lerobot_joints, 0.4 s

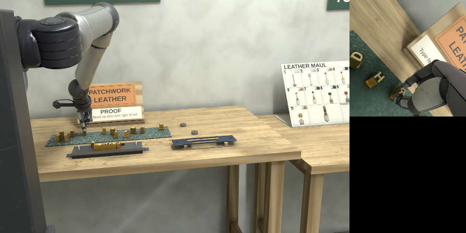R joints 106 22 27 91 42 29 -67, 569 -130 27, 0 -1 -100, 100 -3 0, 5, tips 13 26 104, 13 50 105, 6 37 53, -8 35 48. Torso joints 836. Base. Camera -750 -312 435, 95 -12 -28, -14 -99 -3
{"j1.pos": 106.2, "j2.pos": 21.7, "j3.pos": 26.7, "j4.pos": 91.1, "j5.pos": 42.4, "j6.pos": 28.9, "j7.pos": -67.1, "grip.pos": 6, "thumb_x.pos": 13.1, "thumb_y.pos": 26.3, "thumb_z.pos": 104.3, "index_x.pos": 13.4, "index_y.pos": 50.0, "index_z.pos": 105.2, "middle_x.pos": 5.6, "middle_y.pos": 37.4, "middle_z.pos": 53.5, "ring_x.pos": -8.2, "ring_y.pos": 34.9, "ring_z.pos": 48.2, "t1.pos": 836.0, "forward.pos": 0.0, "left.pos": 0.0, "turn_left.pos": 0.0}

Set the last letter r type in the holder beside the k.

{"j1.pos": 112.4, "j2.pos": 22.7, "j3.pos": 25.8, "j4.pos": 95.6, "j5.pos": 47.4, "j6.pos": 29.0, "j7.pos": -70.8, "grip.pos": 0, "thumb_x.pos": 14.6, "thumb_y.pos": 37.4, "thumb_z.pos": 101.3, "index_x.pos": 15.0, "index_y.pos": 39.2, "index_z.pos": 101.4, "middle_x.pos": 5.6, "middle_y.pos": 37.5, "middle_z.pos": 53.1, "ring_x.pos": -8.2, "ring_y.pos": 35.1, "ring_z.pos": 47.9, "t1.pos": 836.2, "forward.pos": 0.0, "left.pos": 0.0, "turn_left.pos": 0.0}
